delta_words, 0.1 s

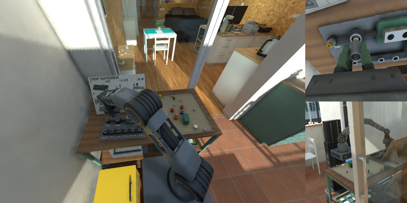R -265 590 429, -1 99 11, 100 0 7, 21. Base. Head -7 47. Camera 693, 0 73 68, 100 0 0

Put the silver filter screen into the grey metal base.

R left 1 down 3 near 1 tipaway 0 close 21 B500500500
